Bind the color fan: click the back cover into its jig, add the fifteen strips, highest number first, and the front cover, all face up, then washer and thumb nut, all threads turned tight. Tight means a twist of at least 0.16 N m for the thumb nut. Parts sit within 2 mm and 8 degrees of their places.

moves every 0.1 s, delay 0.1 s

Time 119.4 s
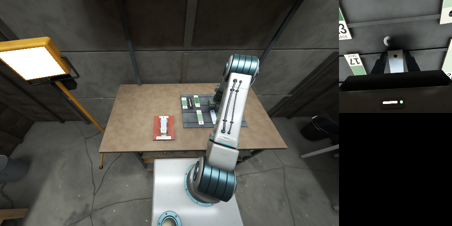C554 R585695391500600499600500502045e563566343

R500500499500500500485
hold
R500500500
hold
R500499500
R500493500500500500494
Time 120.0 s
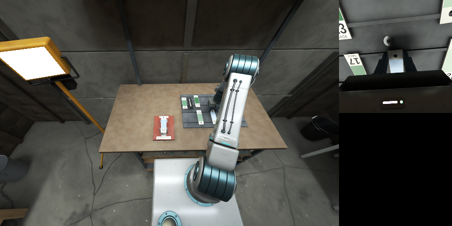C554 R585695391500600499600500502035e563566343

R499485499
R494475498
R485469496499500500500
R468471492499500501500
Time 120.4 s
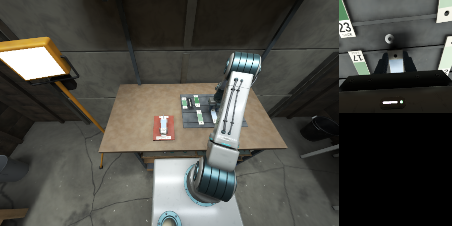C554 R585690390500600499600500502035e562562341

R453478487498500501500
R444484484498500501500
R442487484498500501500
R442488484499500502500
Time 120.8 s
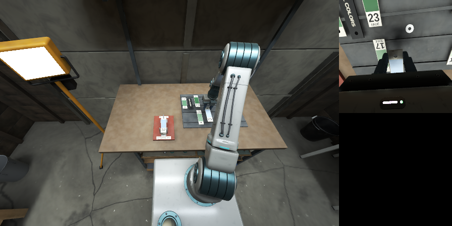C554 R565680386499600497600501501035e548550335

R442488484499500502500
R441487484498500502500
R441487484e466486487
R442487484498500501500e467488486
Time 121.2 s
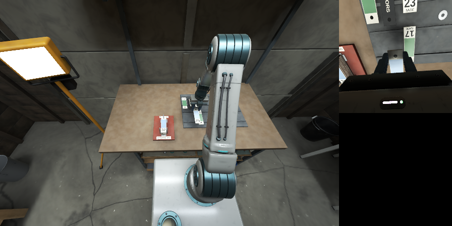C554 R542675379497600496600503501035e535543330

R442489484e469489486
R441492484498500502500e472493488
R441496484
R441502484499500502500
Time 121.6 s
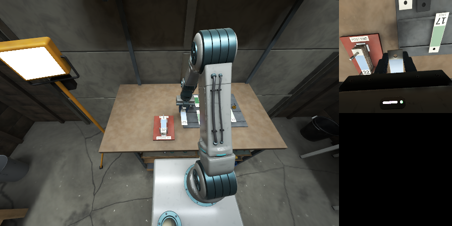C554 R518671373495600494600505501035e523540325

R443505484499500502500
R450505487
R460504489499500501500
R472502492
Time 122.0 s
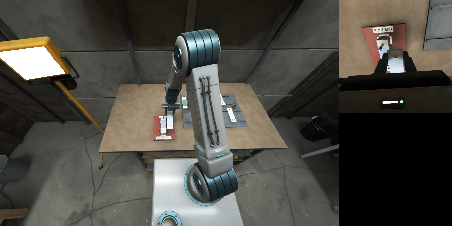C554 R497672368494600493600506501035e513541323

R483502495
R492500498
hold
hold
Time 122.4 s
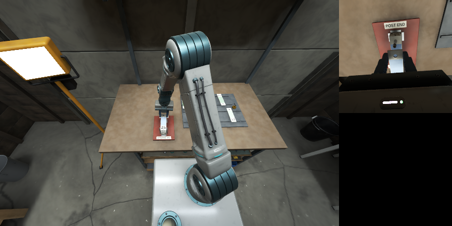C554 R490673366493599492600507501035e511542323

hold
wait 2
R500501507
R500502513500499500500
R500504513
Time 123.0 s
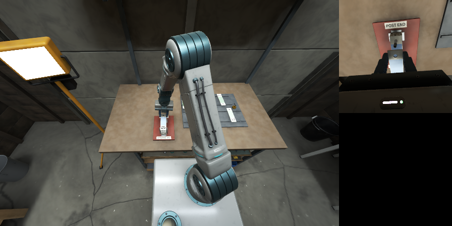C554 R490673368493599492600507501035e511543324

R500504508
R500504503
R500506501
R500510500
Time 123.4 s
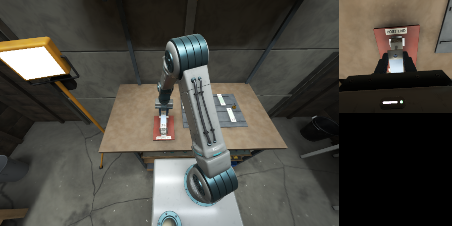C554 R490675370493599492600507502035e511545326

R500514500
R500516500
R500517500
R500517500503500497500
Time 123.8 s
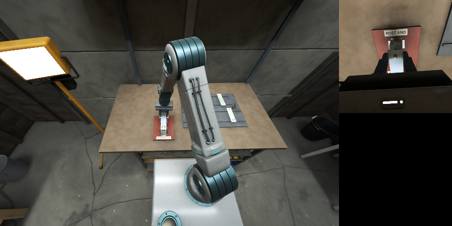C554 R490679370493599492600507502035e510547328

R500515500506500495500
R500511500506500495500
R500506500504500496500
R500502500
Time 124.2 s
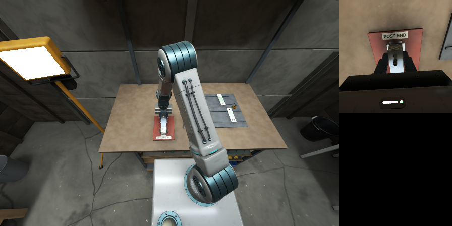C554 R490686371499600499600501502035e503550329

hold
hold
R500501500500500500510
hold
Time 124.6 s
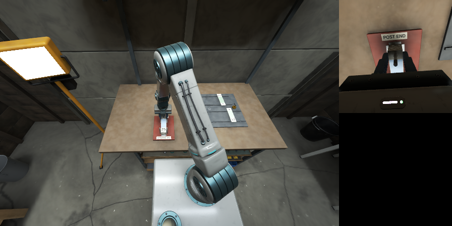C554 R490686371500600500600500502035e502550328

hold
hold
R500496501
R500490502
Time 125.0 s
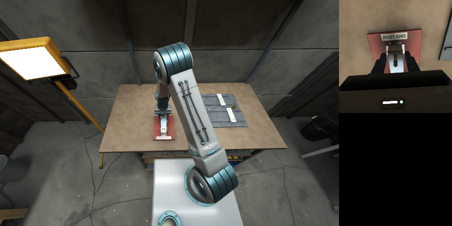C554 R490686371501600500600499502045e502550328

R501480506
R501469509
R510468515
R525475522
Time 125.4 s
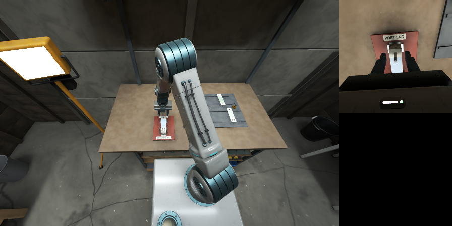C554 R491675374500600500600500502045e505545324

R540486528
R547494529
R547500529
R545505531
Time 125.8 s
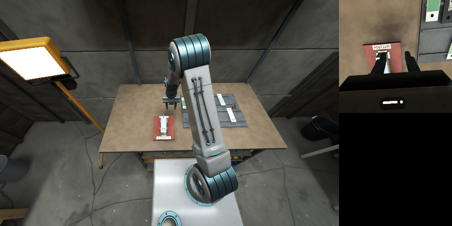C554 R508672385500600499600500502045e515545329

R543509533
R543512534
R542512533
R542512534
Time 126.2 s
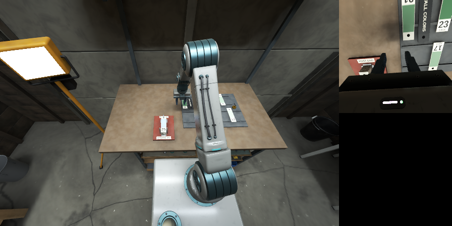C554 R526676398500600499600500502045e525553338

R542511534
R542512534
R542513534
R541515533
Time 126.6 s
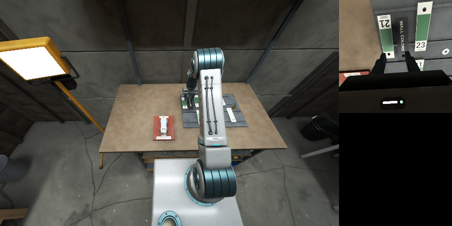C554 R543681412500600499600500502045e535564346

R538515530
R533515526
R525512520501500500500
R517509514
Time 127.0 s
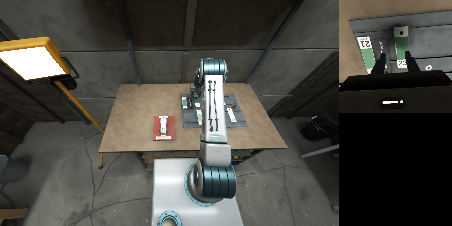C554 R556687422500600499600500502045e543576352

R509505508
R503502503
hold
hold
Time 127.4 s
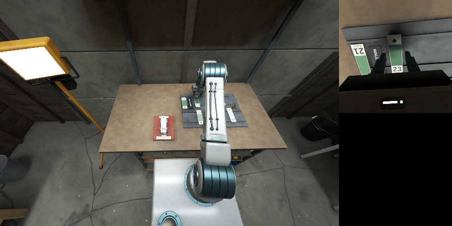C554 R559688424500600500600500502045e544579353

hold
R500506508
R500512516
R500516519
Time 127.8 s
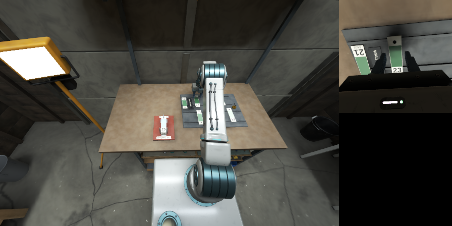C554 R559690427500600500600500502045e544584355

R500514516
R500510509
R501508505
hold
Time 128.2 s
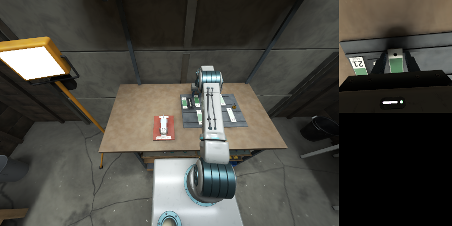C554 R559695432500600500600500502045e545592357

hold
hold
R500500500500500500485
hold
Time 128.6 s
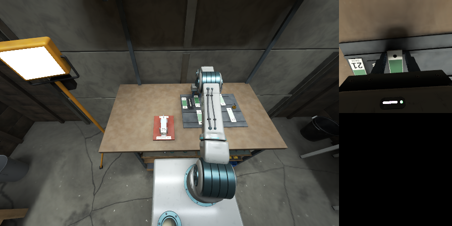C554 R559695432500600500600500502044e545592357

hold
hold
R499496500500500500494
R499490500
R497480497
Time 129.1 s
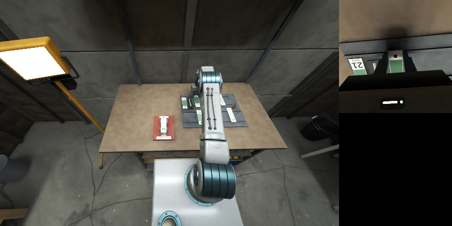C554 R558694432500600500600500502035e545591357

R494471493
R484468484499500501500
R472474472
R462482463498500501500
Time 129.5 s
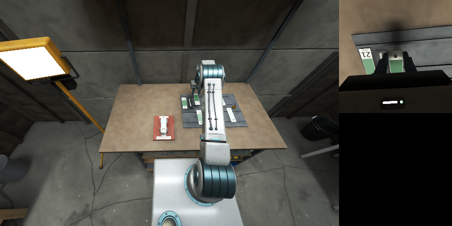C554 R552683426499600499600501502035e541577352

R459485460498500501500
R458487459498500502500
R459488459498500502500
R458488459
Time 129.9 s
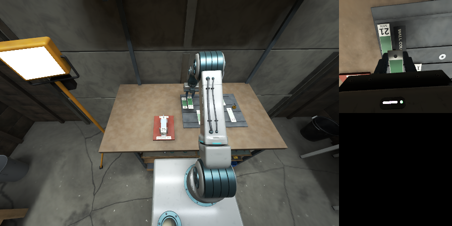C554 R536677410498600497600502502035e533561344

R459487460498500501500e476471478
R459487460498500501500
R459488459498500501500
R459491459498500501500
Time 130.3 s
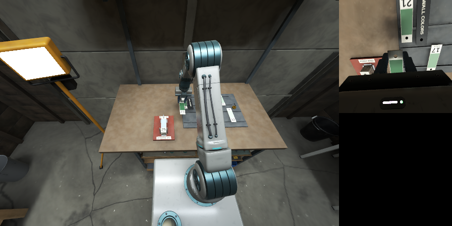C554 R519673394496600496600504502035e524550335

R459494459498500501500
R458499459498500502500
R458503459498500502500
R461505462
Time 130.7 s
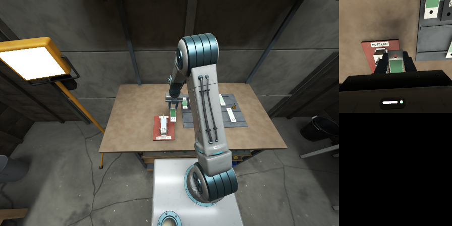C554 R504671379495600494600505501035e518545329

R467505468
R475503476499500501500
R484502483
R491501490
